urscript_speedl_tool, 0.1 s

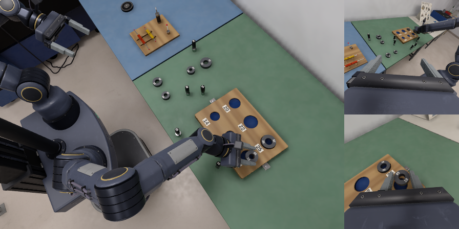R 169 848 171, 79 60 -10, -13 0 -99, 44. L -413 615 541, 82 49 -30, -22 -22 -95, 110. Base. Camera 925, -12 92 37, 99 13 0

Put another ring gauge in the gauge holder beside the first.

speedl(in_tool([-0.062, -0.026, 0.014, 0.00, -0.39, 0.00]), a=5) # right
rq_move(175) # right
speedl(in_tool([0.000, 0.000, 0.000, 0.00, 0.00, 0.00]), a=5) # left
rq_move(0) # left
set_base([0.000, 0.000, 0.00])
